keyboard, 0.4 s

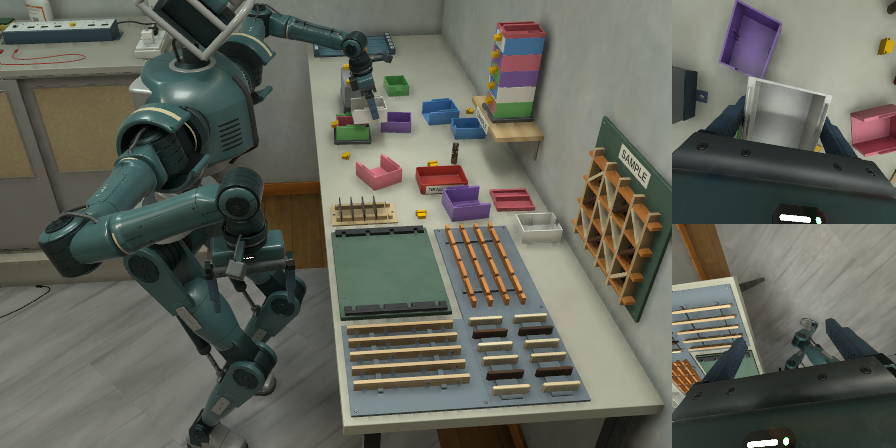R -144 714 775, 1 100 0, -98 1 -18, 110. L 103 852 1775, 27 96 1, 9 -1 -100, 91. Base. Camera 960, -1 59 81, 100 1 0

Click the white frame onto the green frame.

L> a40 w16 e3 x6
